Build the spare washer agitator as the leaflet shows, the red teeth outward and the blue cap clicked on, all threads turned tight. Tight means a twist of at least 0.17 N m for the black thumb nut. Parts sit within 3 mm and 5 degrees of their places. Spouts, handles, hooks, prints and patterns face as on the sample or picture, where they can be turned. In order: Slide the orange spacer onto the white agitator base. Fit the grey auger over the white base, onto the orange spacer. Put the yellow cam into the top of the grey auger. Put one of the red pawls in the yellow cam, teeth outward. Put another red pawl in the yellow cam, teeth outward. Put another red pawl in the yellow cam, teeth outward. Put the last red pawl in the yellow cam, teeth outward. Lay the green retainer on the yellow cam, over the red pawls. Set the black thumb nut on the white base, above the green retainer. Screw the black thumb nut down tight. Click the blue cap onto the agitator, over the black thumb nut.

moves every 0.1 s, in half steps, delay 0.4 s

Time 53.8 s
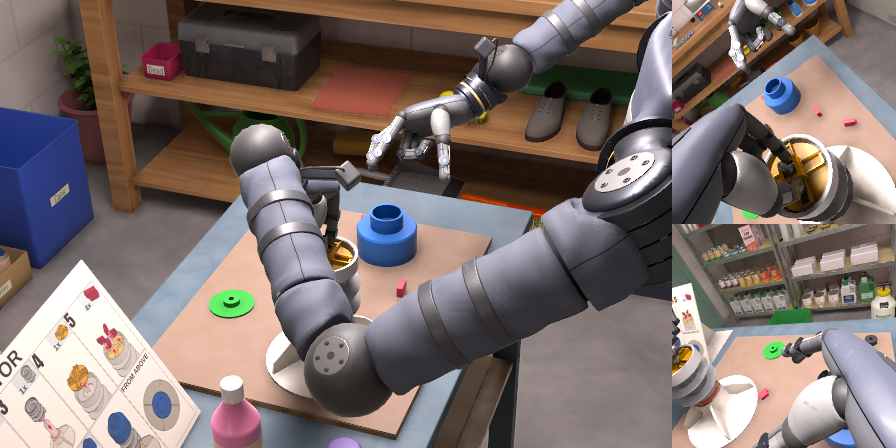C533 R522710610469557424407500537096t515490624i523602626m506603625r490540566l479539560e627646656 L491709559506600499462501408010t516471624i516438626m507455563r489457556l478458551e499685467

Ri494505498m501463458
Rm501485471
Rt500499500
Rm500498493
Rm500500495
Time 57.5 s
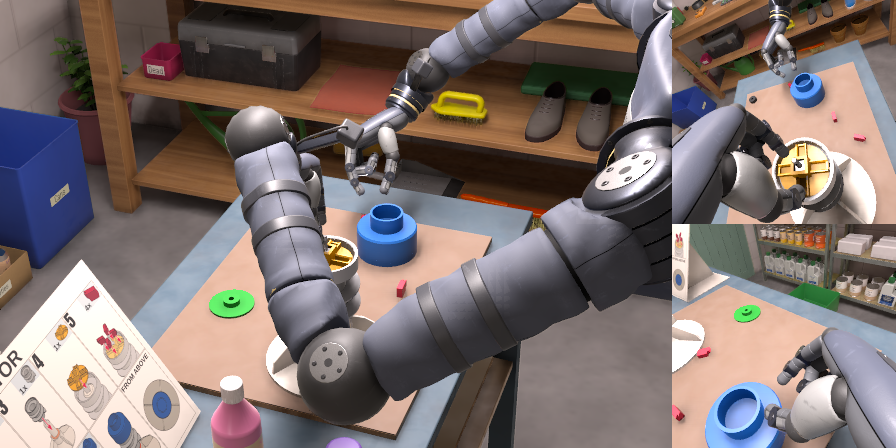C533 R508736639504575434400500495012t515528624i516566625m506544574r490540566l478539560e591655655 L490697552522598500497501400020t515477624i515429626m507456574r490460566l479461560e498681459

L491494444504466486500
L492496441504468486500
L492498441504468486500
L492500441506468486500
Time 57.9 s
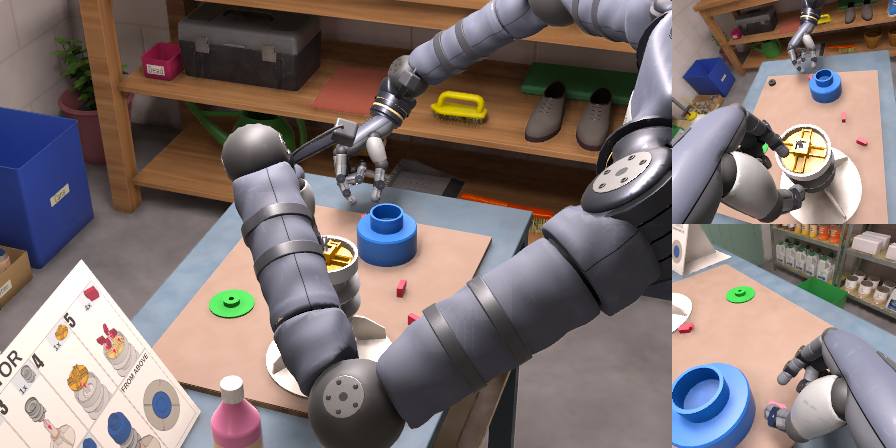C533 R505743645509580440401500485012t515528624i516566625m506544574r490540566l478539560e581661651 L488694542532594509525501403020t515477624i515429626m507456574r490460566l479461560e503682444

L491502439507468487500
L491504439510466488500
L493504440510466488500
L494504442510466488500
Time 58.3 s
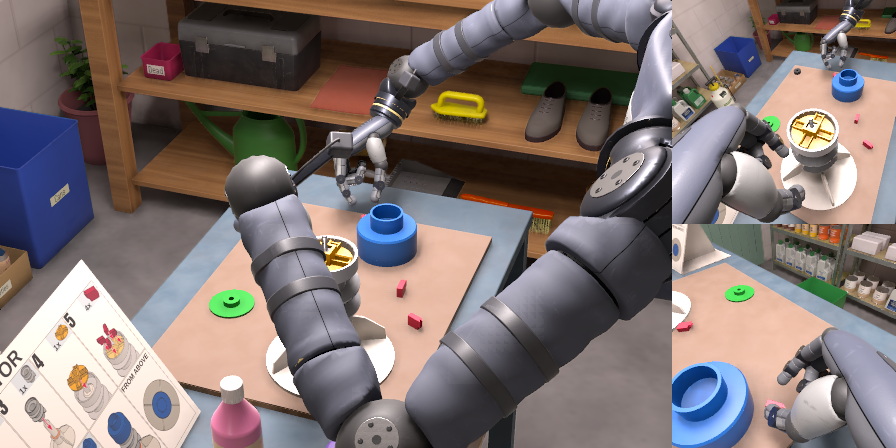C533 R505743645509580440401500486012t515528624i516566625m506544574r490540566l478539560e582661651 L486693530538590521548500412020t515477624i515429626m507456574r490460566l479461560e510682429

L494504445510468488500
L494504446511468490500
L494504449511466492500
L495504453511466492500
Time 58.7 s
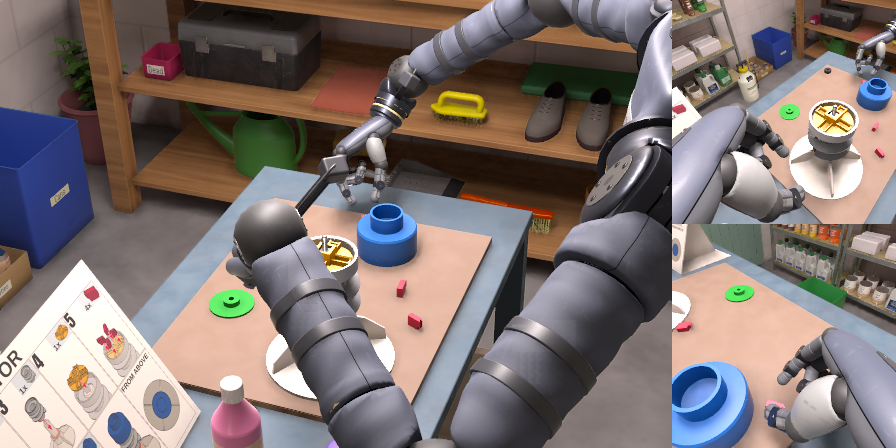C533 R505743645509580440401500486012t515528624i516566625m506544574r490540566l478539560e582661651 L485694519539585535566501425020t515477624i515429626m507456574r490460566l479461560e519679417

L497504456511468492500
L497504461512470493500
L498502470512474496500
L499502480508480498500
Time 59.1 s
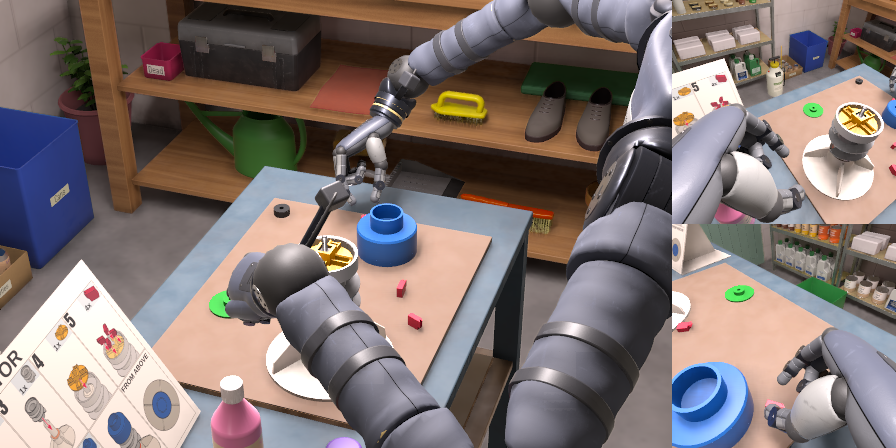C533 R505743645509580440401500486012t515528624i516566625m506544574r490540566l478539560e582661651 L483694508534579551583500444020t515477624i515429626m507456574r490460566l479461560e530670403

L501500488505488497500
L499500494504494498500
hold
hold
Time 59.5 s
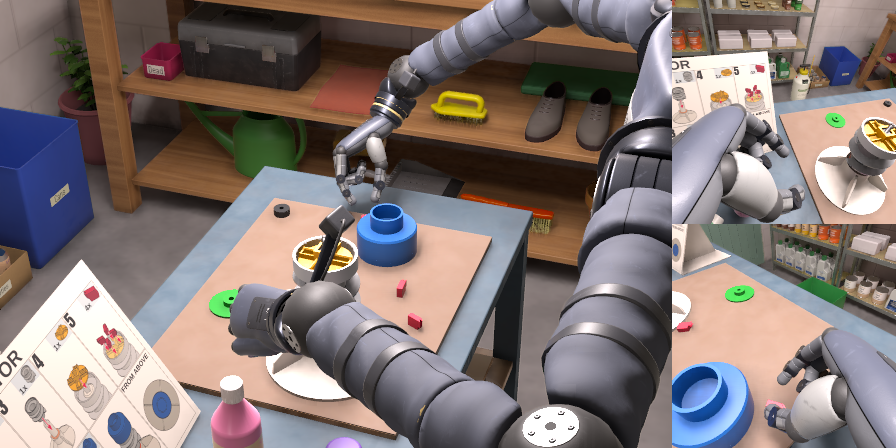C533 R505743645509580440401500486012t515528624i516566625m506544574r490540566l478539560e582661651 L482695500524572565594500465019t515477624i515429626m507456574r490460566l479461560e537640395

hold
R500506500
R500512500
R501518497
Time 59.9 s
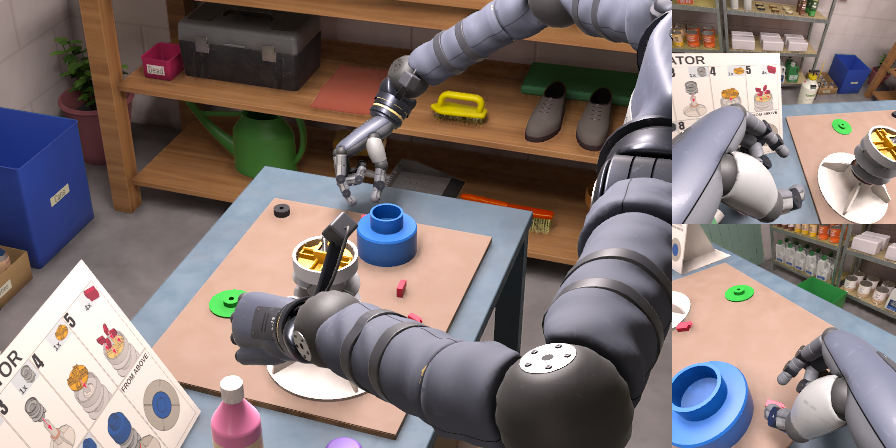C533 R505743645509580440401500486012t515528624i516566625m506544574r490540566l478539560e582661651 L482695499522571567595500469019t515477624i515429626m507456574r490460566l479461560e537636395

R503524496
R502528495
R502526495
R500520496
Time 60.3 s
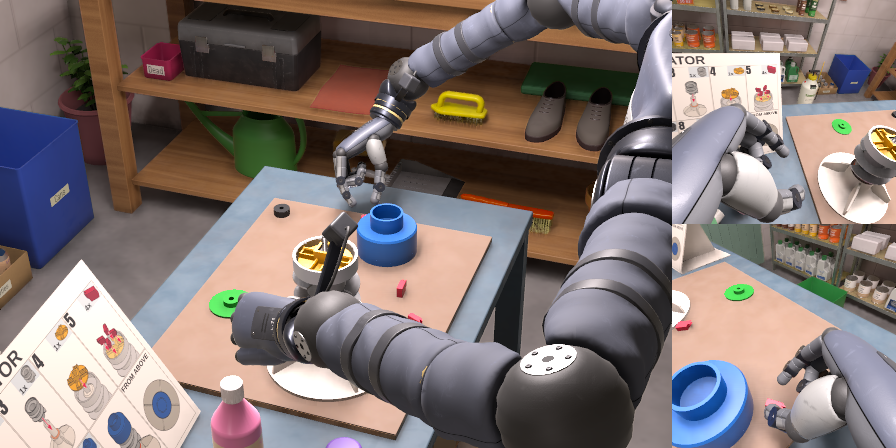C533 R505744645509580440401500486012t515528624i516566625m506544574r490540566l478539560e581662651 L482695499522571567595500469019t515477624i515429626m507456574r490460566l479461560e537636395

R500514496
R501510497
hold
R500502500
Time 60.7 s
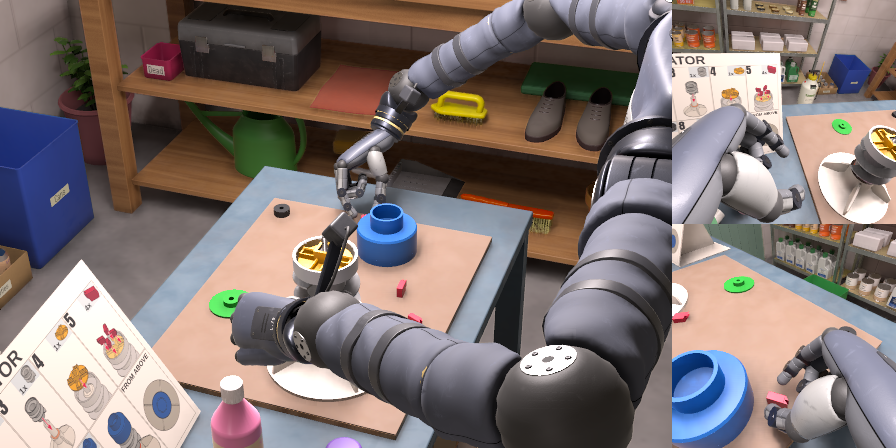C533 R505750644509580440401500486012t515528624i516566625m506544574r490540566l478539560e579666649 L482695499522571567595500469019t515477624i515429626m507456574r490460566l479461560e537636395

hold
hold
hold
Rt500505500i500496500
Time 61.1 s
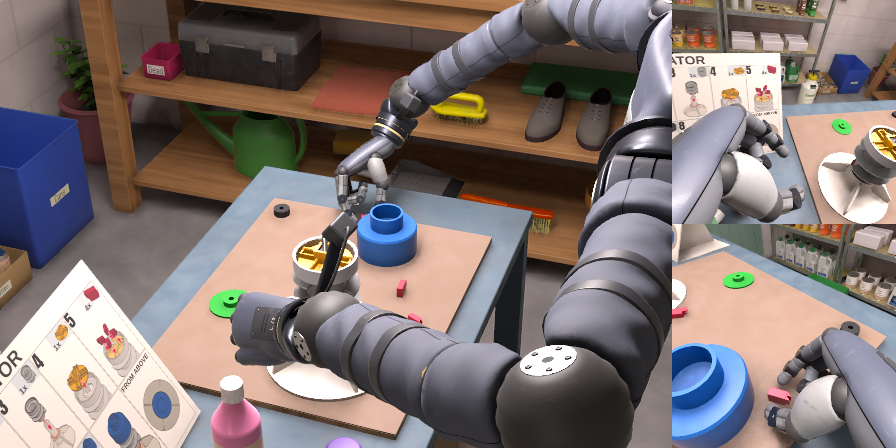C533 R505752644509580440401500486012t515528624i516566625m506544574r490540566l478539560e579667648 L482695499522571567595500469019t515477624i515429626m507456574r490460566l479461560e537636395

hold
Rt500505500i500496500
Rt500505500i500496500
Ri500496500
Rt499504500i500496500
Rt499504500i500495500
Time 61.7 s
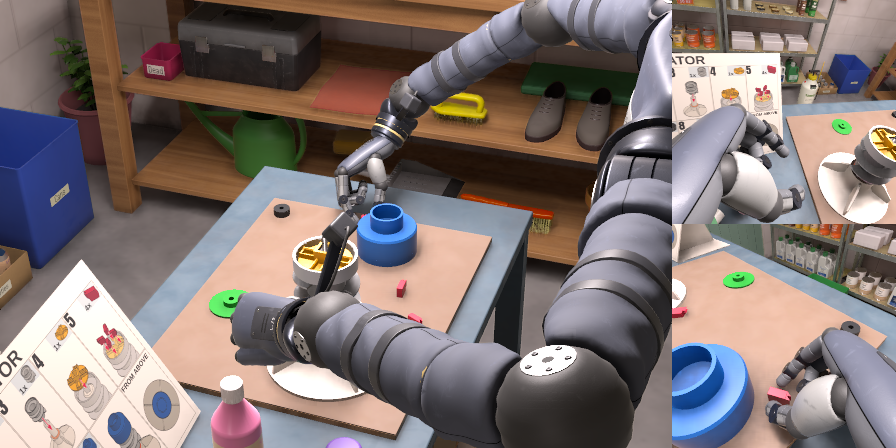C533 R505752644509580440401500486006t515532624i516562625m506544574r490540566l478539560e579668648 L482695499522571567595500469019t515477624i515429626m507456574r490460566l479461560e537636395

Rt500505500i501495500
Rt500503499i500497499
Rt501507497i501493497m500500498r500501498l501500498
Rt502511495i502489495m500500497r500500497
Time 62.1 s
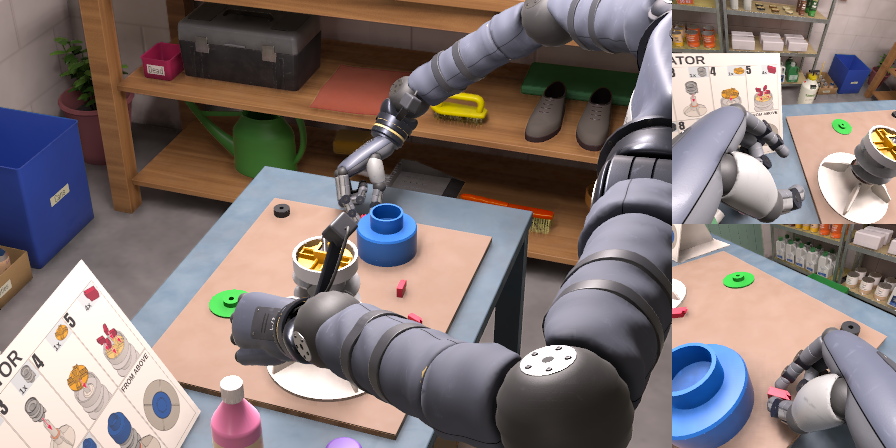C533 R505752644509580440401500486000t515536625i516559626m506544574r490540566l478539560e579668648 L482695499522571567595500469019t515477624i515429626m507456574r490460566l479461560e537636395

Rm500500497r500500497l501501497
Rt501511496m500500497r500500497
Rm500500497r500500497l501500497
R499498498m500500497r500500497l500500498
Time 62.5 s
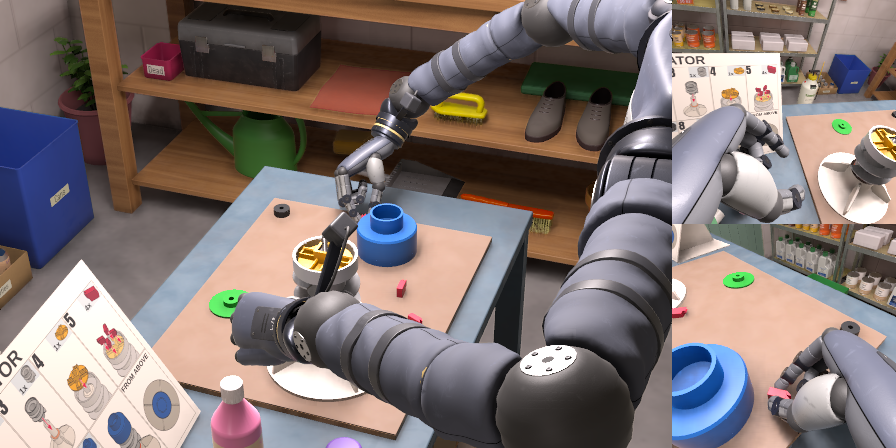C533 R505752644509580440401500486000t515537624i516557625m506544572r490540564l479539558e579668648 L482695499522571567595500469019t515477624i515429626m507456574r490460566l479461560e537636395

R500494500m500500497r500500497l500500498
R497484499500498500500m500500497r500501497l500500498
R494472497500496500500
R485454488503492501500m500500497r500501498l500501498
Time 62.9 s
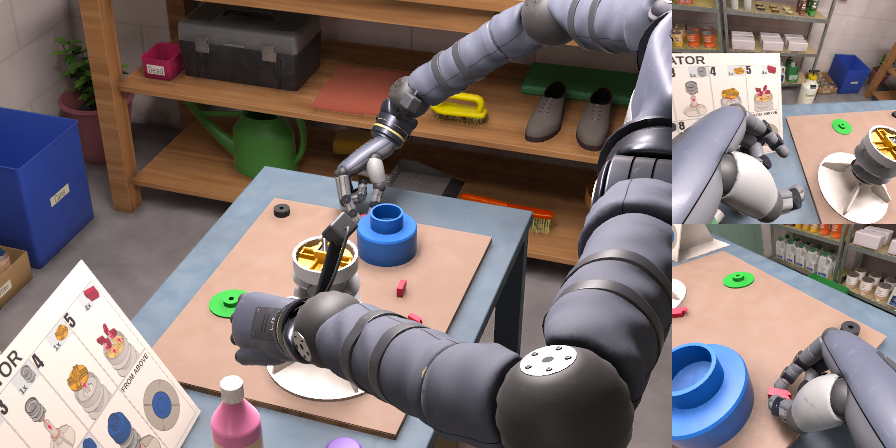C533 R505752644509580440401500486000t515538624i516557625m506544569r490540561l479540555e579668648 L482695499522571567595500469019t515477624i515429626m507456574r490460566l479461560e537636395

R474438477503486501500
R465424464503478501500
R462420450503472501500m500501498r499501499l500501499
R462420436503470501500
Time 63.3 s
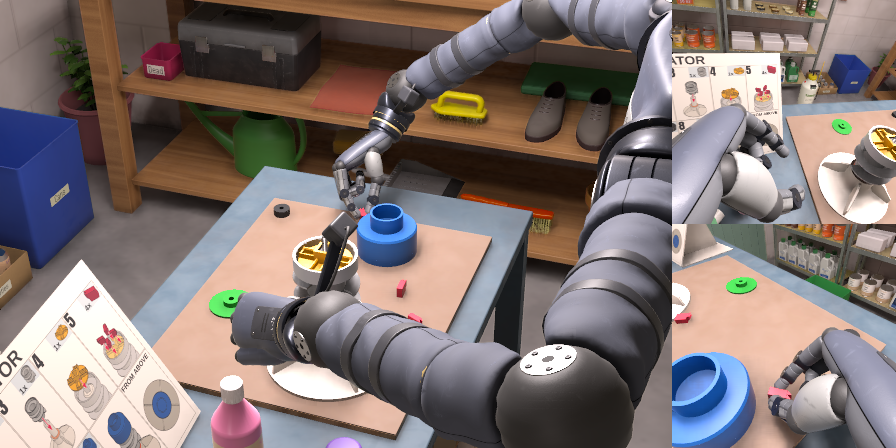C533 R504747642510580441402500483000t515538624i516557625m506544566r490541558l479540553e579663649 L482695499522571567595500469019t515477624i515429626m507456574r490460566l479461560e537636395

R466426427502470499500
R469432419500468500500t502511497r500501499
R472438413500466500500
R474444407500466500500e450462470
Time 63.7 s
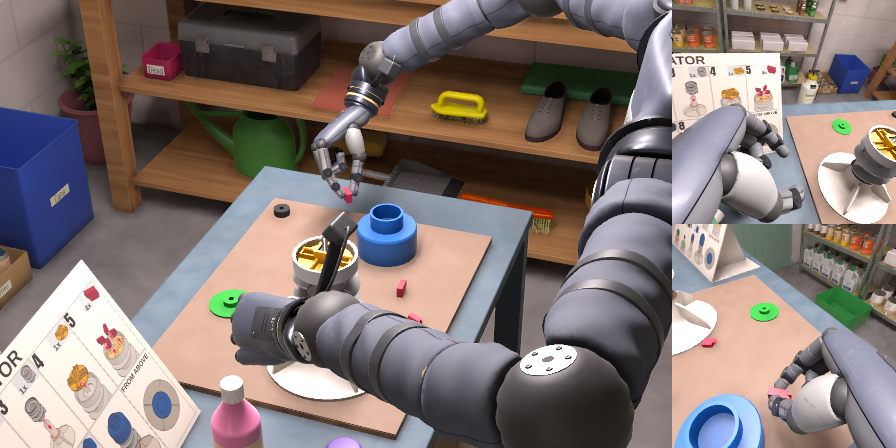C533 R498732634519581445405500467000t515538624i516557625m506545563r490542557l478541552e575656649 L482695499522571567595500469019t515477624i515429626m507456574r490460566l479461560e537636395

R477450404500468500500e451468467
R479456400499468498500e450474461
R483460398497468499500
R484464396497468499500
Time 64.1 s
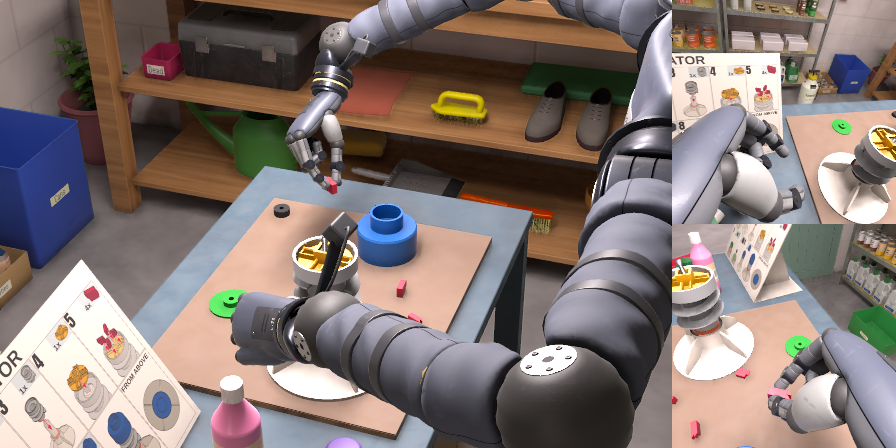C533 R491717615533582453418500443000t515538624i516557625m506545563r490543556l478541551e564645644 L482695499522571567595500469019t515477624i515429626m507456574r490460566l479461560e537636395

R485470395499468498500
R488474396499468498500
R489476402497472499500
R492484412497476499500
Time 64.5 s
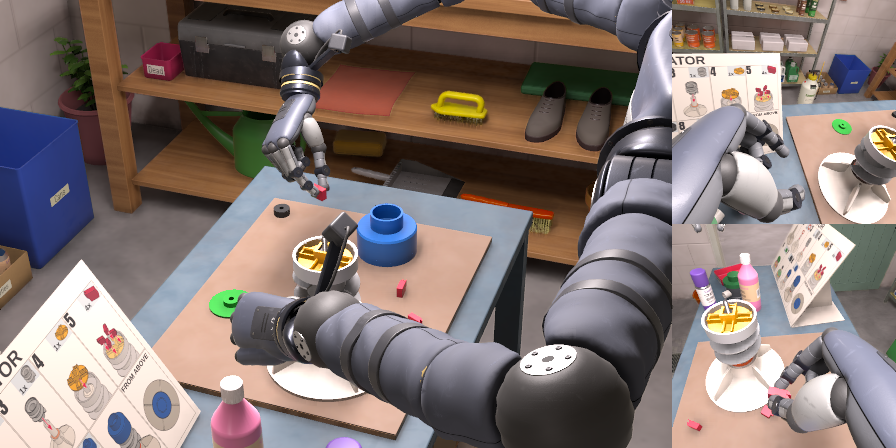C533 R488708593544581461433500425000t515538624i516557625m506545563r490543556l478541551e553641635 L482695499522571567595500469019t515477624i515429626m507456574r490460566l479461560e537636395

R494490424499478498500
R497494438499482498500
R497498452500486500500
R498504467500492500500
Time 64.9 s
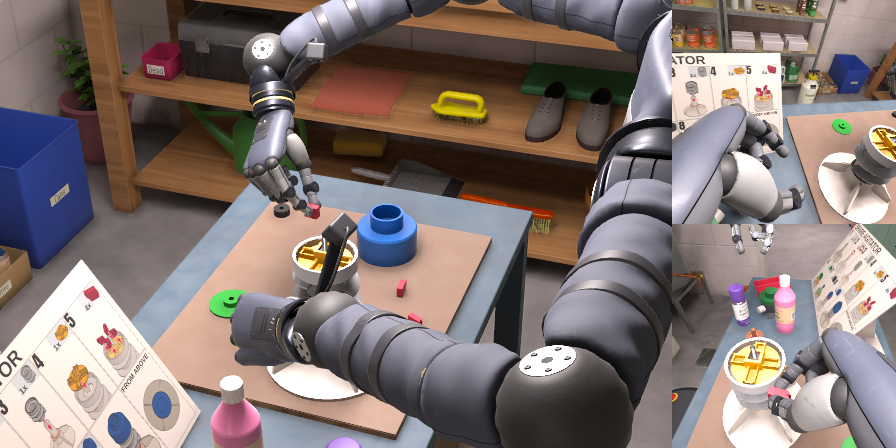C533 R485703572552580471451500413000t515538624i516557625m506545563r490543556l478541551e543640623 L482695498522571567595500469019t515477624i515429626m507456574r490460566l479461560e537636395

R500504479500494500500
R502502490
hold
hold
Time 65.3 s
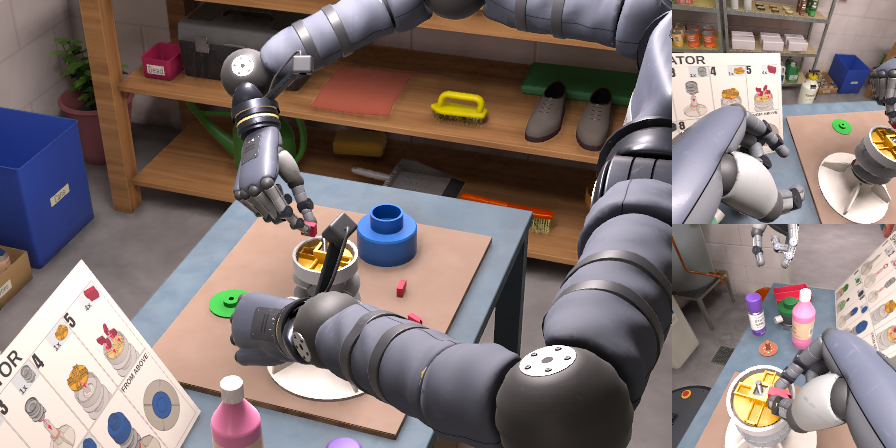C533 R485703562555580477461500408000t515538624i516557625m506545563r490543556l478541551e538642614 L482695498522571567595500469019t515477624i515429626m507456574r490460566l479461560e537636395

hold
R499502503497502499500
R499504503497504499500
R500506504497506499500
R500508504497508499500
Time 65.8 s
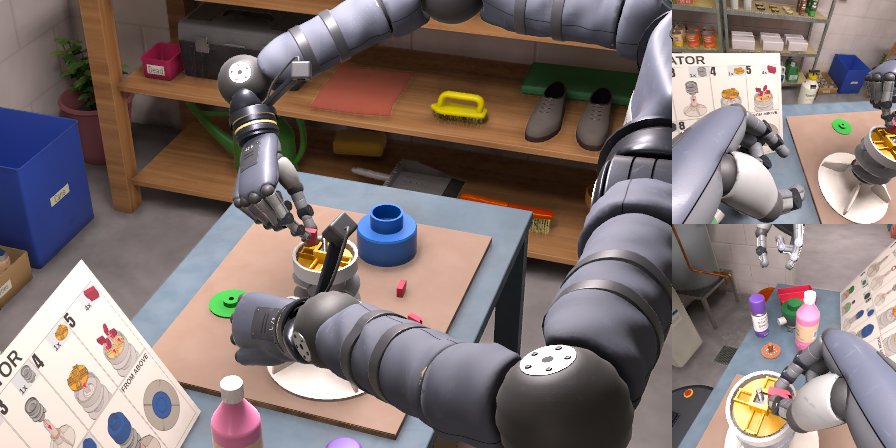C533 R485703560555580477462500408000t515538624i516557625m506545563r490543556l478541551e537642613 L482695499522571567595500469019t515477624i515429626m507456574r490460566l479461560e537636395

R500512504
R501512502500504500500
R500510500
R500506500500502500500
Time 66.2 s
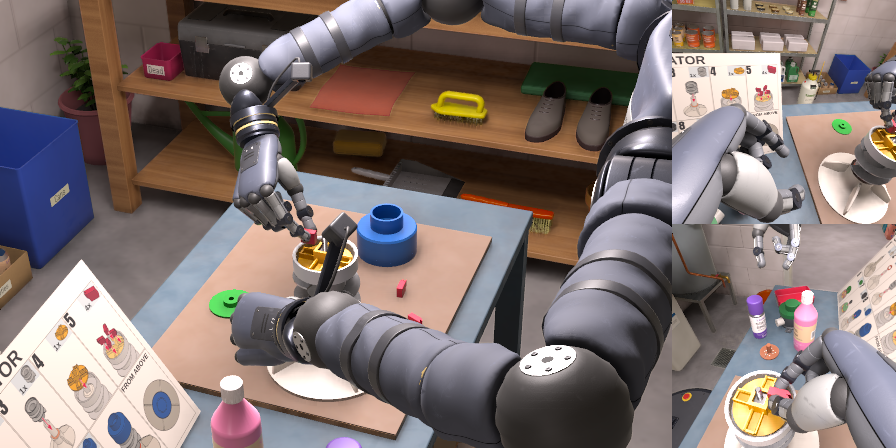C533 R485704561555579474459499409000t515538624i516557625m506545563r490543556l478541551e538643615 L482695499522571567595500469019t515477624i515429626m507456574r490460566l479461560e537636395

hold
hold
hold
R500500500
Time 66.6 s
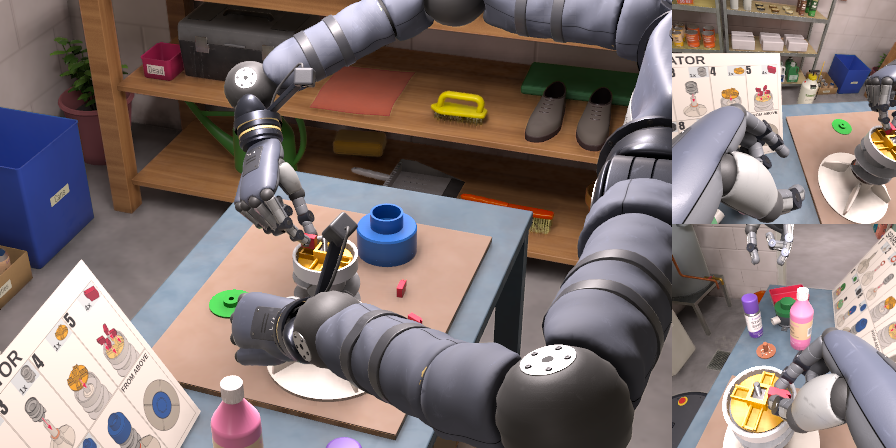C533 R485706561555579472456499410000t515538624i516557625m506545563r490543556l478541551e538644615 L482695499522571567595500469019t515477624i515429626m507456574r490460566l479461560e537636395

R502502499
R502504499
R502506499
R500508500501500502500
R500510500
R500508500
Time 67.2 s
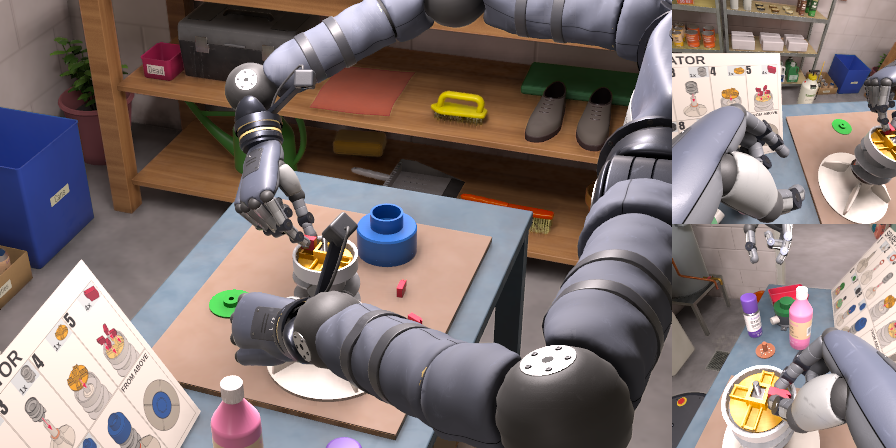C533 R485707561554579472456499410000t515538624i516557625m506545563r490543556l478541551e539644616 L482695499522571567595500469019t515477624i515429626m507456574r490460566l479461560e537636395

R500506500
R500506500
hold
hold
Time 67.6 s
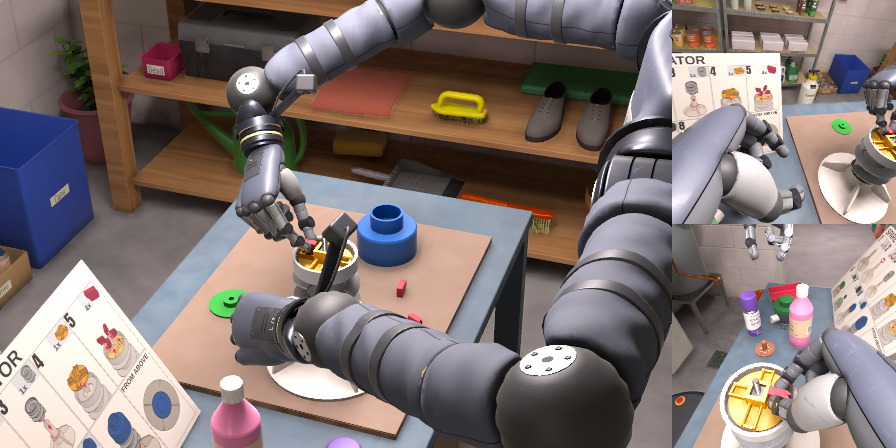C533 R485709561554580472456499410000t515538624i516557625m506545563r490543556l478541551e538645616 L482695499522571567595500469019t515477624i515429626m507456574r490460566l479461560e537636395

hold
Rt501506498i501495498 Lt500499500i500503500
Rt499500500i500499500 Lt501494499i501508498m500500499r500500499l500500499
Rt500498500i500501500 Lt500497500i500505500m499500500r499500500l500500501
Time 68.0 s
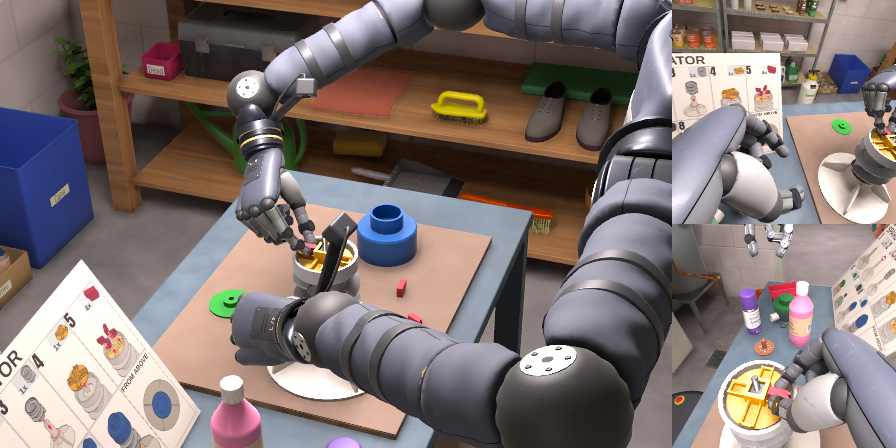C533 R485710561554580472456499410000t515538624i516557625m506545563r490543556l478541551e538646615 L482695499522571567595500469019t515477624i515429626m507456574r490460566l479461560e537636395

Rt500497500i499502500 Lt500497499i500504499l500499500
Rt500496500i499504500 Lt501493498i501507498m500500498r500500498l500500498
Lt500499500i500502500m500500501r501500500l500500499
Rt500496500i500502500m500499503r500499502l500499501 Lt500495499i500505499m500500499r500500499
Ri500501500m500498504r500499504l501497503 Lt499503501i499495501m500500502r500500502l500500501
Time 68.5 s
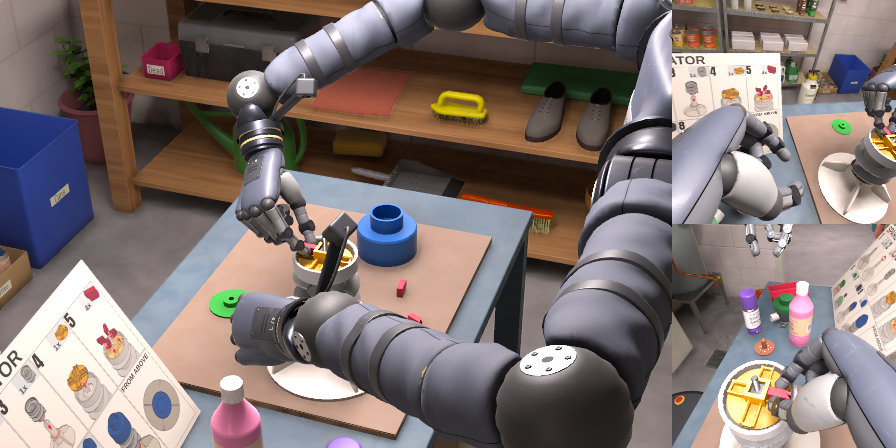C533 R485709561554580472456499410001t515536624i516558625m506545563r490543556l478541551e538646615 L482695499522571567595500469013t515473624i515435625m506456573r490460565l479461560e537636395

Ri500501500m500499508r500497505l501498505 Li499496501
Rr500499506l500499503 Lr500500501
R502498499m500500504l500500502 L505500509498502501500t500501501
R502494499m500500502r500501503l500500502 L506500520496504500500
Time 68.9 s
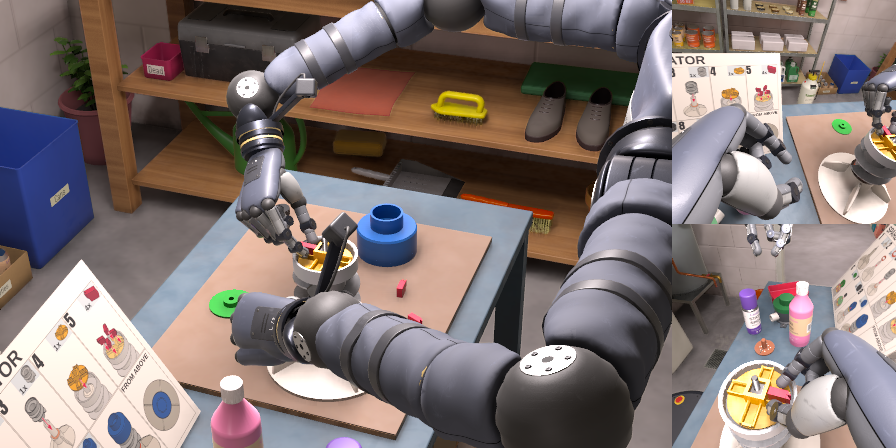C533 R485709561554580472456499410007t515531624i516562625m507544565r490542558l478540552e538646615 L482695499522571567595500469007t515469623i516439624m506457573r490460565l478461559e537636395

R501486502m500500502r500500502 L507502530492506502500e504630500
R500476504499502498500m500500502r500500502l501500502 L507500544488506504500e494660519
R502470508498504496500m500500502l501500502 L509498556488508507500e474648545
R507462521497510495500r500500501 L517500575483510507500e451624566
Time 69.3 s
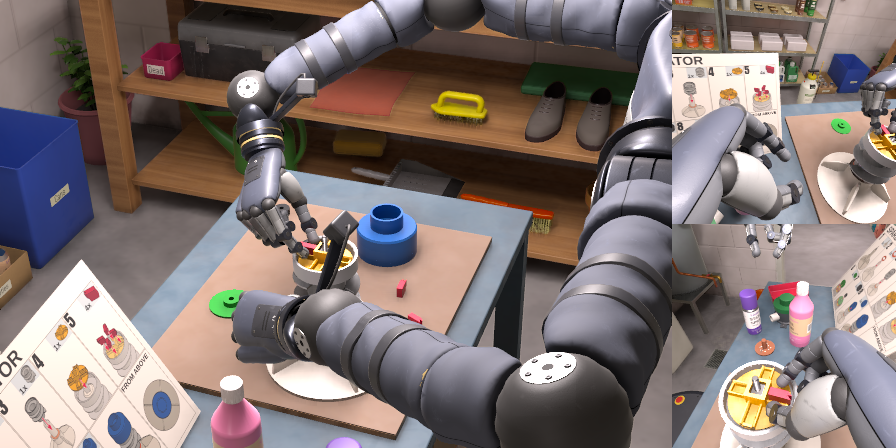C533 R485709561554580472456499410007t515531624i515563625m507543571r490540563l478539556e538646615 L482695500522571566595500468012t515472624i515434626m506456574r490460566l478461559e537637395

R516454535495518491500 L526502593480512508500e430606591
R527454551494526489500l500500501 L533498602476510510500
R539466561494532489500 L538498602476508510500
R544480563494536492500 L543500599476504510500
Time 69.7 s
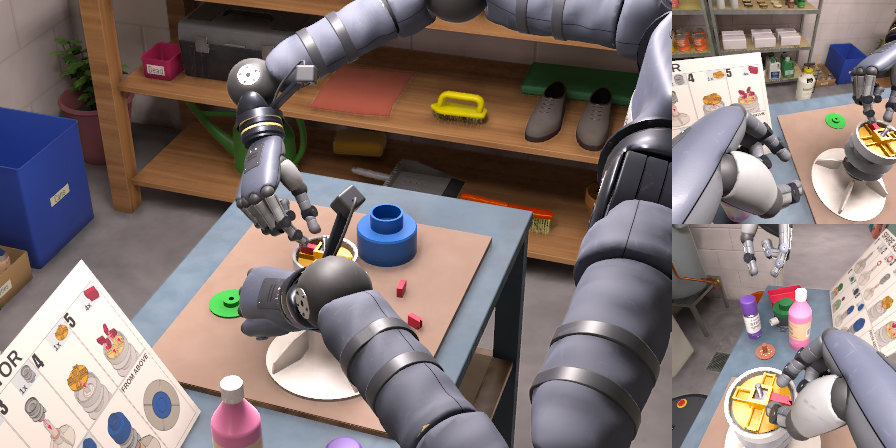C533 R485704562555579471454499411007t515531624i515563625m507543573r490540565l479539558e539643617 L484695509523577559593500463012t515472625i515434626m506456574r490460566l478461559e535667399

R550494560495536494500e582476574 L546504596479502511500
R550506557495536496500 L548508595479500511500e442522634
R548514556495536496500 L548514592478496509500e450510637
R546518553495536496500 L549522589480494508500e465508636
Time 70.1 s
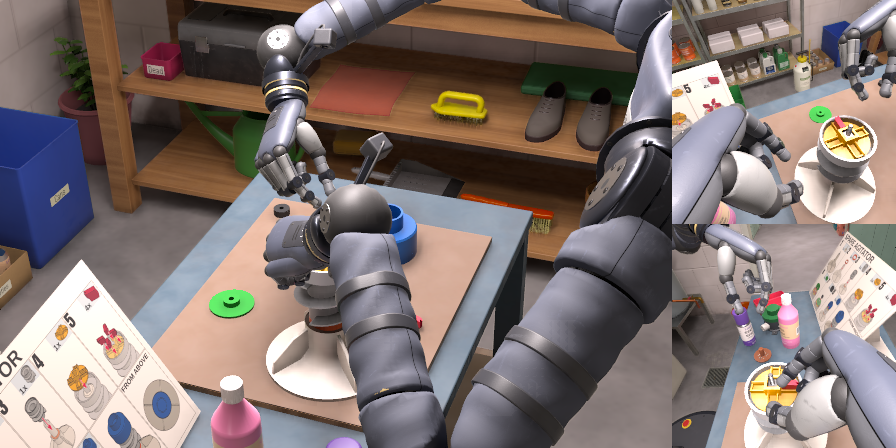C533 R493695574551573455434499425007t515531624i515563625m507543574r490540566l479539560e554635635 L492696533520588542590500457012t515472625i515434626m506456574r490460566l478461559e515689429

R544518549496536497500 L549528589481492508500e484510633
R542520546496536497500 L549538585481492508500
R538520543496536497500 L547544581484492508500e507504612
R535520540495536498500 L541554578486492507500e503490596
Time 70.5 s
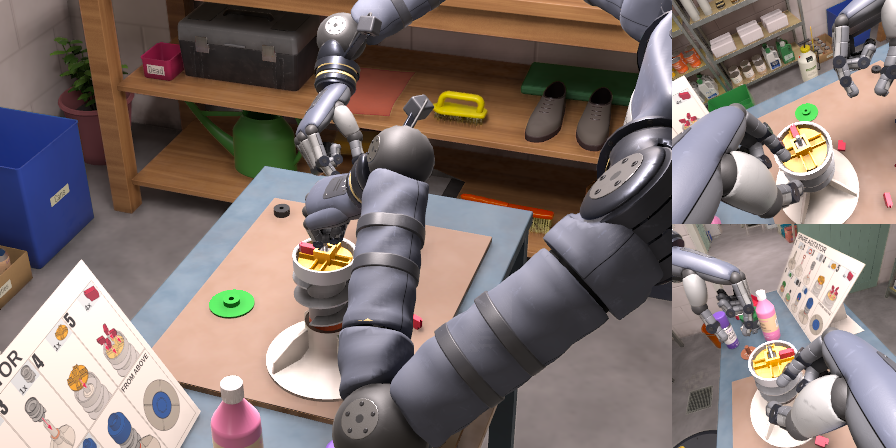C533 R501697584541570441418499442007t515531624i515563625m507543574r490540566l479539560e568633645 L501698550514594530591500458012t515472625i515434626m506456574r490460566l478461559e506692451

R534518539495536498500 L534562573487492505500e510492583
R533520537495536498500 L527570569490494503500e525508573
R531518533495536498500 L525574566492494502500e533518564
R529518530495536498500 L520576560493496504500e535518554
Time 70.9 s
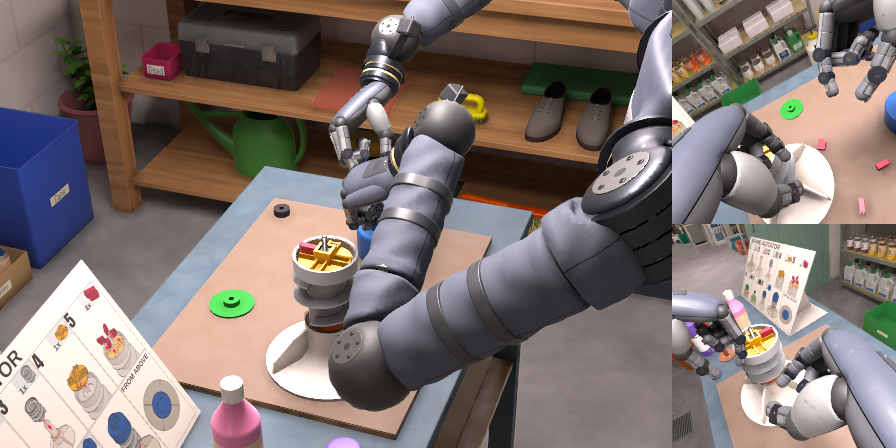C533 R509701593525567430406500466007t515531624i515563625m507543574r490540566l479539560e586634654 L511707567507598518593500464012t515472625i515434626m506456574r490460566l478461559e505693477

R527516529493536499500 L515578555495498503500e529510546
R525516530493538499500 L509574547496500502500e515496537
R524514528494538501500 L504564538498500501500e512494532
R522512525494534501500 L502552530498500501500e515502524
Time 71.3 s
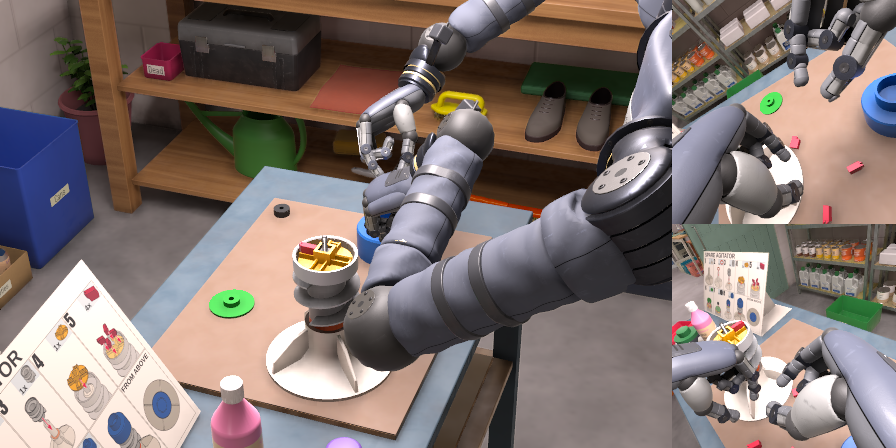C533 R515705601505564423400500493007t515531624i515563625m507543574r490540566l479539560e602638657 L517722582504599510595500469012t515472625i515434626m506456574r490460566l478461559e509694494

R517512520494532501500 L503544523e518508518
R513510516496526502500 L501532515
R510506511498516501500 L498518510500500500500
R505502504498508501500 L500510504
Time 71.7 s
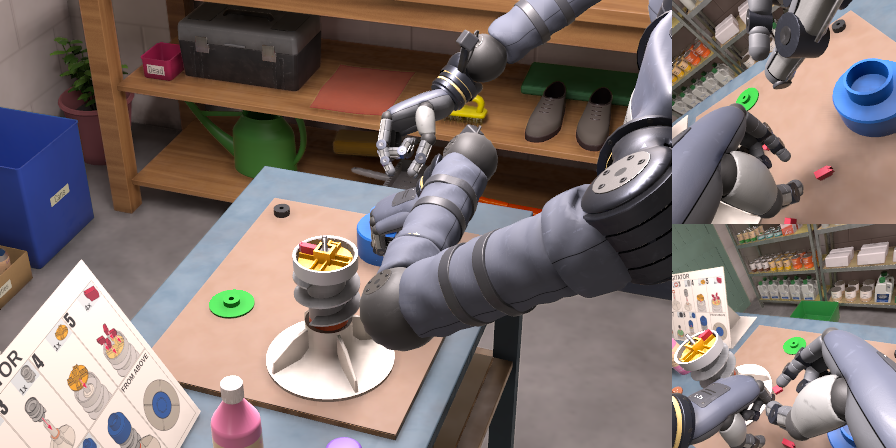C533 R520708608481560422403500523007t515531624i515563625m507543574r490540566l479539560e621643658 L518738592502600507595500469012t515472625i515434626m506456574r490460566l478461559e515694504

R501500502
hold
hold
L499504498
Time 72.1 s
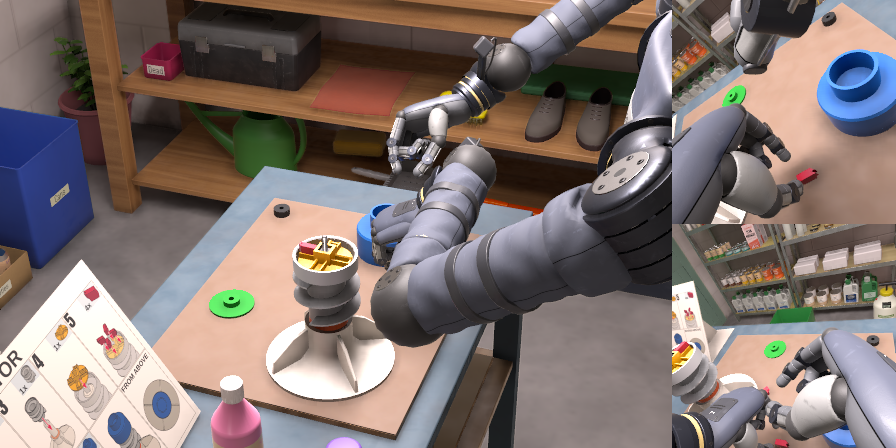C533 R522710610470558424407500536007t515531624i515563625m507543574r490540566l479539560e626646657 L518743595502600506595500469012t515472625i515434626m506456574r490460566l478461559e517695506

L499510498
L500518500
L500524500
L500526500
L500524500
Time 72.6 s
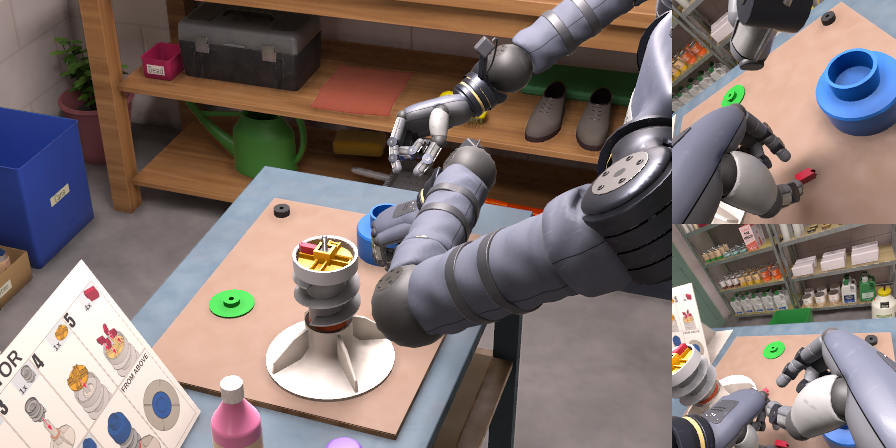C533 R522710610470557424407500537007t515531624i515563625m507543574r490540566l479539560e627646656 L518744595502600506595500469012t515472625i515434626m506456574r490460566l478461559e517696506

L501518502
L500514500
L500508500
L500506500
